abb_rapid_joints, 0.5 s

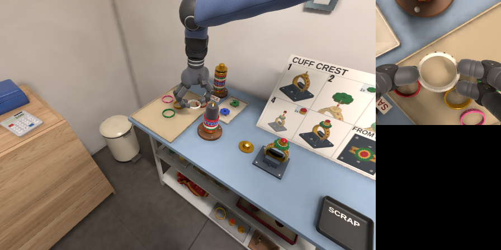R joints 117 3 -114 96 -65 25 58, 716 163 66, 0 1 -100, -56 83 1, 47, tips 0 -36 161, 15 33 160, -15 34 161. Torso joints 514. Camera 135 22 532, 68 20 -71, 28 -96 0
MoveAbsJ [117.3,3.2,-113.8,95.7,-64.9,24.8,58.3], vmax, fine, tool0;
g_MoveTo 46.9;
Set_thumb [0.0,-36.0,160.6];
Set_index [15.2,32.7,160.0];
Set_middle [-15.2,34.0,160.5];
Set_torso [513.9];

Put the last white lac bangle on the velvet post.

MoveAbsJ [124.3,10.1,-109.0,104.3,-68.6,29.6,63.2], vmax, fine, tool0;
g_MoveTo 31.7;
Set_thumb [0.0,-30.2,158.2];
Set_index [15.2,28.7,159.0];
Set_middle [-15.2,28.0,158.5];
Set_torso [512.8];
